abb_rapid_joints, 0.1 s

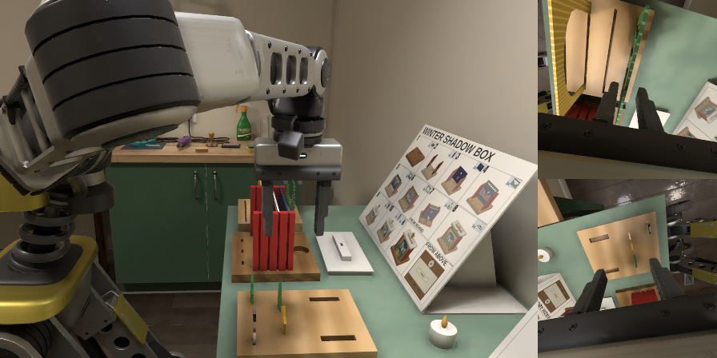R joints 125 56 -112 118 -70 88 -28, 372 -224 189, 0 0 -100, -100 7 0, 60. L joints 113 46 -116 97 -76 79 -47, 466 232 119, 0 0 -100, 100 -7 0, 26. Torso joints 369. Base. Camera 260 -723 409, 14 95 -29, 99 -14 2
T_ROB_R: MoveAbsJ [125.2,55.7,-112.3,118.1,-69.7,88.0,-27.6], vmax, fine, tool0;
T_ROB_R: g_MoveTo 60.4;
T_ROB_L: MoveAbsJ [112.7,45.9,-116.3,97.4,-75.7,78.9,-47.4], vmax, fine, tool0;
T_ROB_L: g_MoveTo 25.8;
Set_torso [368.9];
Set_base [0.0,0.0,0.0];

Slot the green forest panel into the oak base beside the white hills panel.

T_ROB_R: g_MoveTo 59.9;
T_ROB_L: g_MoveTo 0.0;
Set_base [-0.1,0.0,0.0];
